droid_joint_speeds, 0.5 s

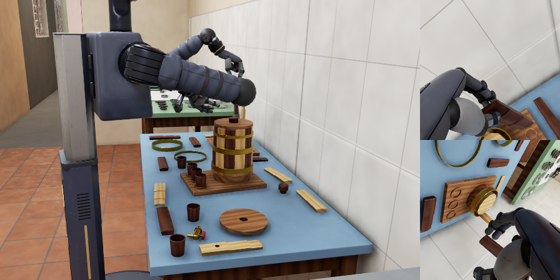R joints 74 2 -95 117 15 -88 -13, 450 129 263, 93 -17 -34, 1 90 -43, 54, tips 15 13 124, 24 81 125, 7 81 125, -10 40 66, -21 40 59. L joints 66 48 -42 103 64 -81 27, 598 223 366, 7 -11 -99, -95 28 -10, 5, tips 15 -37 124, 23 -57 126, 7 -58 125, -10 -43 56, -22 -42 50. Torso joints 730. Base. Camera -213 -1278 559, 40 87 -27, 91 -41 2

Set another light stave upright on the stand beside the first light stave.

[-0.06, 0.31, 0.19, 0.39, 1.02, 0.03, -0.44, 0.44, 0.000, 0.000, 0.000, 0.000, 0.000, 0.000, 0.000, 0.000, 0.000, 0.000, 0.000, 0.000, 0.000, 0.000, 0.000, -0.16, 0.24, 0.13, -0.34, 0.42, 0.16, -0.87, 1.00, 0.000, 0.000, 0.000, 0.000, 0.000, 0.000, 0.000, 0.000, 0.000, 0.000, 0.000, 0.000, 0.000, 0.000, 0.000, 0.000, 0.000, 0.000, 0.000]
